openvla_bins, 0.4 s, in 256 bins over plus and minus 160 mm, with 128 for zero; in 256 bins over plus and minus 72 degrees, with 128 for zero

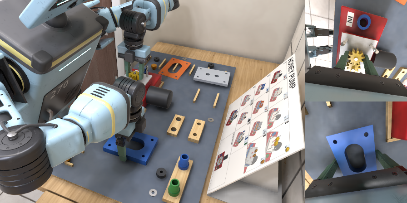R -68 136 797, -2 78 62, 37 -57 73, 110. L -69 -105 959, -2 78 62, 93 24 -28, 44. Base. Camera 626, 1 -78 -62

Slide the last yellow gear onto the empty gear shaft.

128 128 128 128 128 128 254 128 132 131 128 128 128 96 128 128 128
